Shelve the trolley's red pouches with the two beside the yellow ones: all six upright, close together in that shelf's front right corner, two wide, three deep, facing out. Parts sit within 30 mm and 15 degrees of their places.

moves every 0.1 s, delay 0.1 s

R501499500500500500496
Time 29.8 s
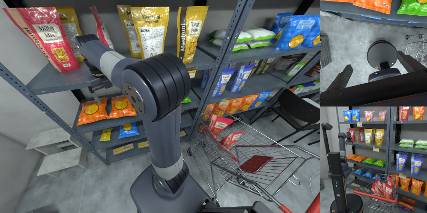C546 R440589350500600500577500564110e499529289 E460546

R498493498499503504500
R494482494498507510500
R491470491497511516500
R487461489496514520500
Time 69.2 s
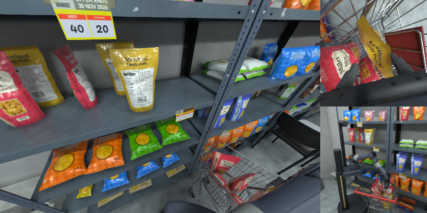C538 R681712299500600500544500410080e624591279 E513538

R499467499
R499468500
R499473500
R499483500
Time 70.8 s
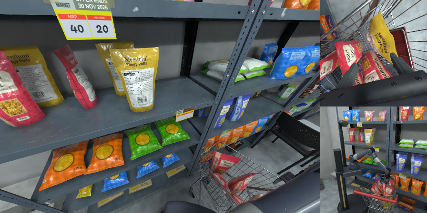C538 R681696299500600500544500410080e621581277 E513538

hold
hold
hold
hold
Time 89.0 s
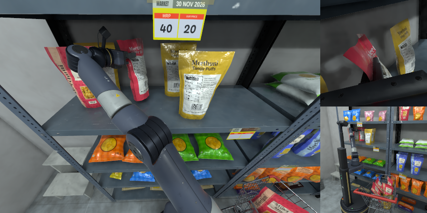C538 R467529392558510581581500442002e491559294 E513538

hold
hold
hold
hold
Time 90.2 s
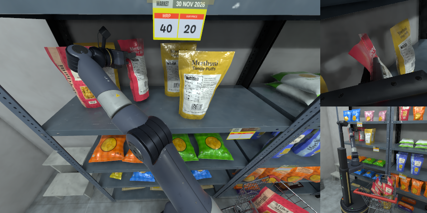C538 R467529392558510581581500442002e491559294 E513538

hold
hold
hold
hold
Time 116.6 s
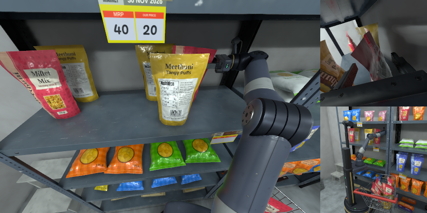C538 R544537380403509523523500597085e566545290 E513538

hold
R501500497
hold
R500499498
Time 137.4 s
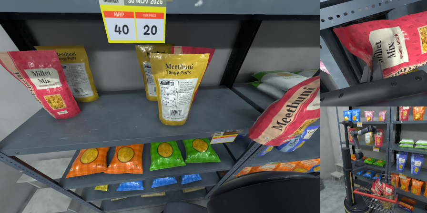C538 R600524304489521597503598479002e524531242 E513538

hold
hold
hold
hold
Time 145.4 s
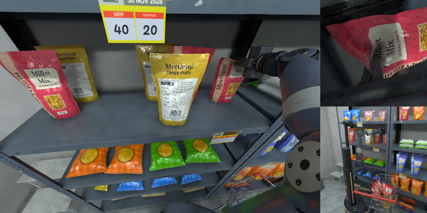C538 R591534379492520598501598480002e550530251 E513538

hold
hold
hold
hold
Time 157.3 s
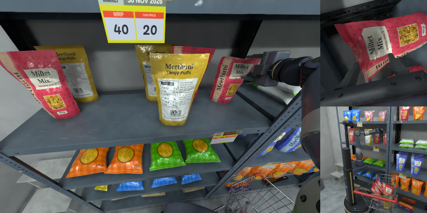C538 R592536362492524597502597476071e543529241 E513538

R496492468506498493500
R489486482510497487500
R482481495514496482500
R476478506516495479500
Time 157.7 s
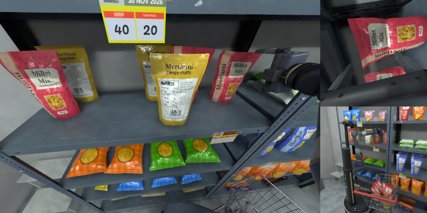C538 R588530351491510599521597492106e534530233 E513538

R473477511517496478500
R471477512517496478500
R469477510517497478500
R466477507516498478500
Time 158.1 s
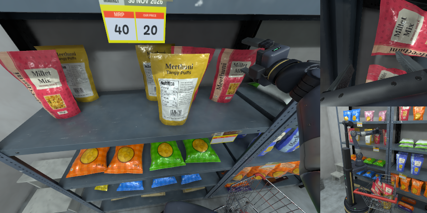C538 R577522355486491599548587515106e534531230 E513538

R463478504516499478500
R462479498516499477500
R461481491516500477500
R461484482515500477500
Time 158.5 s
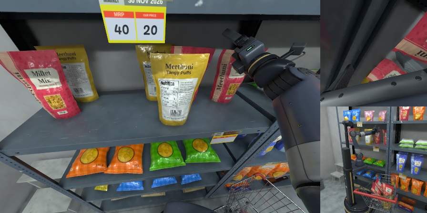C538 R561512356479473594573560534106e536531226 E513538

R460488475514500476500
R461492468514500476500
R464496464514500477500
R464502459513499476500
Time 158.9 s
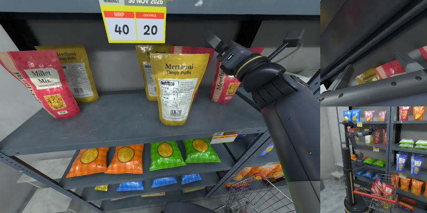C538 R543508344468463587588523542106e534534215 E513538

R463509458512496475500
R459518462510493476500
R454526467506490476500
R446528475502486479500
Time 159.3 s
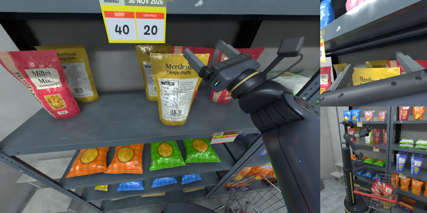C538 R526513326449463578586483549106e531540202 E513538

R441526484498484483500
R438525489494484486500
R439523492491486488500
R439523496490488490500
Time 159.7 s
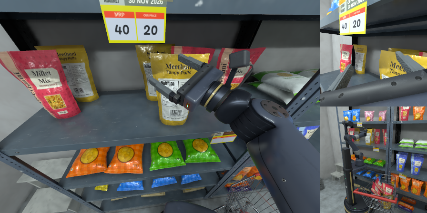C538 R500524319426481564567467567106e543542196 E513538

R439522501489489492500
R439520505488491494500
R438519509488493495500
R439517512489495496500
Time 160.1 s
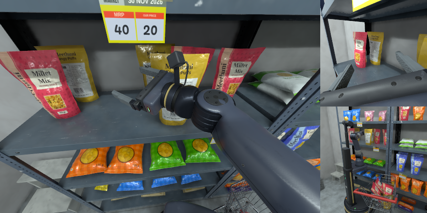C538 R469534319415501553551473582106e561535214 E513538

R439515514489497497500
R439512516489498498500
R439508519490498500500
R440504521491499501500
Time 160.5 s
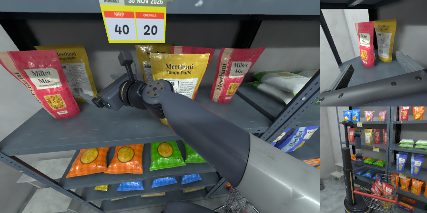C538 R446539324414511549547483587106e556531230 E513538

R441499522492500503500
R444491523493501505500
R450486523494501505500
R461484520496500505500
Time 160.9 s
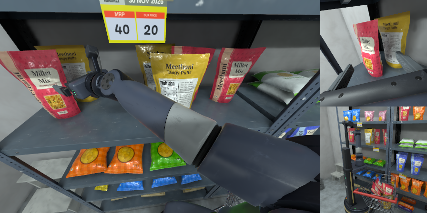C538 R418537334413513548548496588106e534530252 E513538

R472485516497500505500
R487491508
R497496502
hold
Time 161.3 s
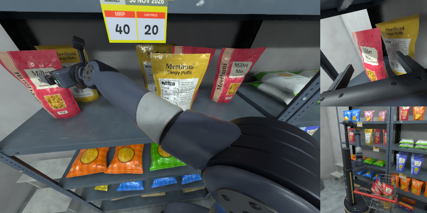C538 R410534338413511547548500588106e528532257 E513538

hold
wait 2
R502499501
hold
hold
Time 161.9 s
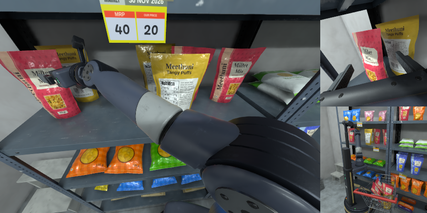C538 R410533339413511547548500588106e528532257 E513538

hold
R515510495494502502500
R529520491487503504500
R543521487481502505500
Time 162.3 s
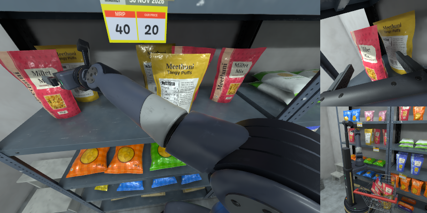C538 R415537338413512548549507587106e530531256 E513538

R551520485478502506500
R557516483478502506500
R558510483478502507500
R558505484479501507500
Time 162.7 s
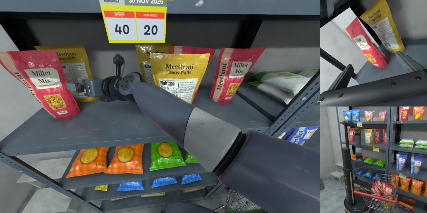C538 R440545331413519546549542576106e547529240 E513538

R559501485480501507500
R560498485480501508500
R559496485481502509500
R559494487481502509500
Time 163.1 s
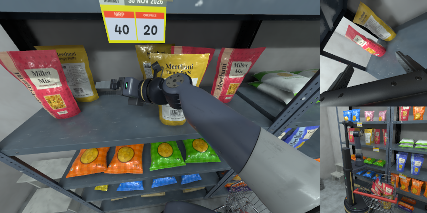C538 R462544325411521541544565562106e553531228 E513538

R559493488481502509500
R559491490482503510500
R559489492483504510500
R559487496483505510500
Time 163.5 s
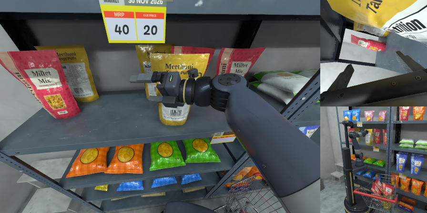C538 R488541320410519539535585539106e548534214 E513538

R559485501484505510500
R558482506485506510500
R558481511486507510500
R558480514487507510500
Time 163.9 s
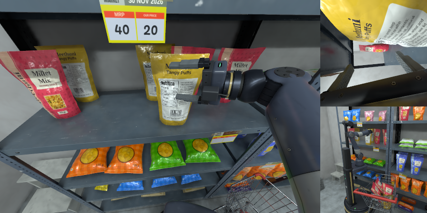C538 R513534321411514543523596515106e535534216 E513538

R558481518487507510500
R557484524487509510500
R552489531486510509500
R542496542485509508500
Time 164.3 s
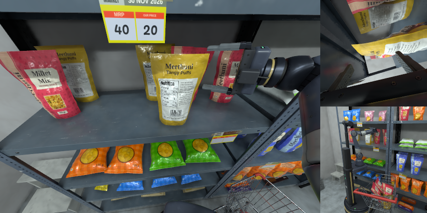C538 R540526332416511553507599491106e538530234 E513538

R530504552484509507500
R515509557483509505500
R502510554484508502500
R496508545487507500500
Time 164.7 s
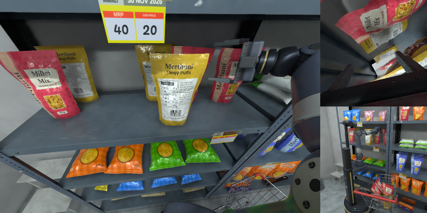C538 R547528352421518558499595469106e546529246 E513538

R495504533490505499500
R497501517495503499500
hold
hold
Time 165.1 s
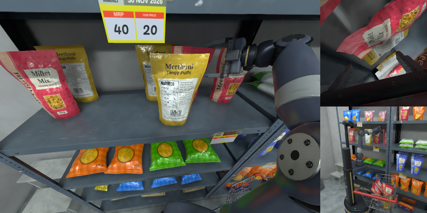C538 R545530364424526560497591458106e551530254 E513538

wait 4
R500500499
hold
hold
R490498509495501500500
R481496520491502500500
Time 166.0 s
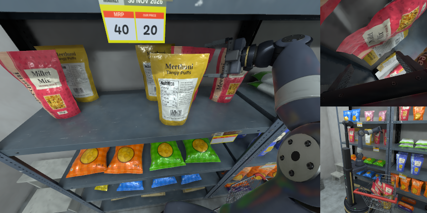C538 R545530364425526560497590457106e551530255 E513538

R477495525490502499500
R479496523490502499500
R482498521490503499500
R487502518491503499500
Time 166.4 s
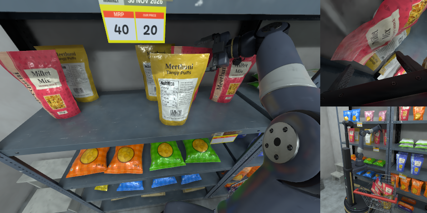C538 R536529373426536558497584445106e552532263 E513538

R494506512492503499500
R499509507492503499500
R501509505492503498500
R502509506493503498500
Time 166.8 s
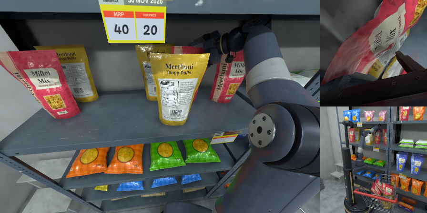C538 R532531379430545555496575434106e552533270 E513538

R502510506493502498500
R501510504493502498500
R500509499495502499500
R500507493498501500460
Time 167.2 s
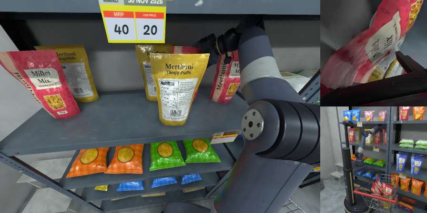C538 R533536382433553552496568426106e553535275 E513538

R500505489499500500460
R500502487500500500460
R500498487500500500468
R500495488501500500460
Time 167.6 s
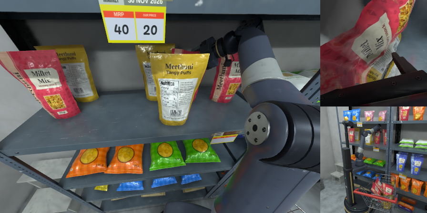C538 R532538379434554552495566425083e552534270 E513538

R500495495502499500460
R500494501503499501460
R501496505503499501460
R501495504503498501460
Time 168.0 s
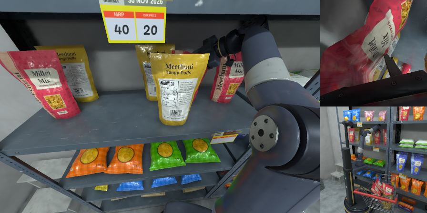C538 R532536377433552553495568427047e551533268 E513538

R500495504503498501462
R500495504504499501500
R501495504504499501500
R501495504504499501500
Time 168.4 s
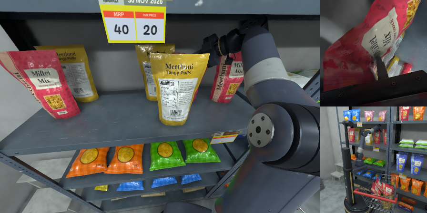C538 R532534379431549554496572430012e552533270 E513538

R501495505504499501500
R500494504503499501500
R500494503504499501500
R501494503504499501500
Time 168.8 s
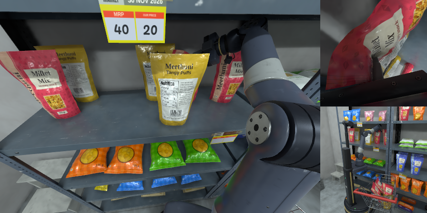C538 R532532381430545555496575434002e552534271 E513538

R501495501503499501500
hold
hold
hold
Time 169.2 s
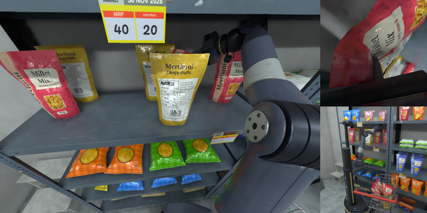C538 R532531382429543556496577436002e553534272 E513538

hold
hold
hold
hold
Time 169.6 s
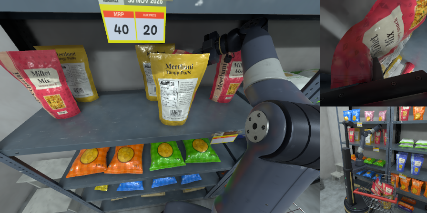C538 R532531382429542556496577437002e553534272 E513538

R501498498
R502496497502500501500
R502494495504499501500
R503492494505499501500
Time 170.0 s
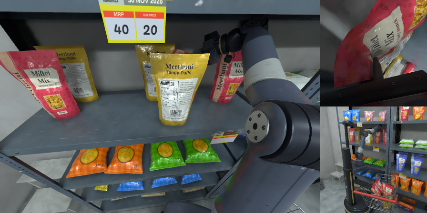C538 R533531382429542556496578437002e553534272 E513538

R504490492506499501500
R504489490507498501500
R507490490507496501500
R511493491506494501500
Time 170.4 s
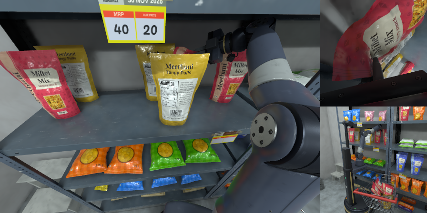C538 R534527379427536558497582444002e553533268 E513538

R514496492506492500500
R515499493505492500500
R513500495504493501500
R511499495503494501500
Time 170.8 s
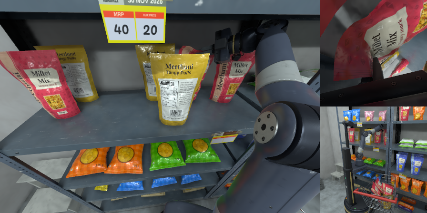C538 R539526376421532552502587450002e556534271 E513538

R508499496502495500500
R506498496502496500500
R504499497502497500500
R503499497501498501500
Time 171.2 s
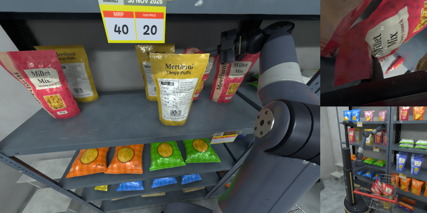C538 R543526375417530546506588453002e559536274 E513538

R502499498
hold
R500498499501500500500
hold
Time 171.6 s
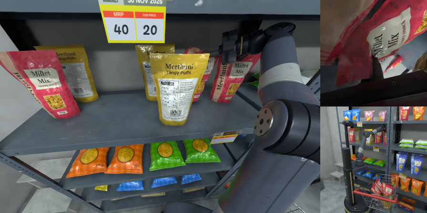C538 R544526374416530545506588453002e560536275 E513538

hold
hold
hold
hold
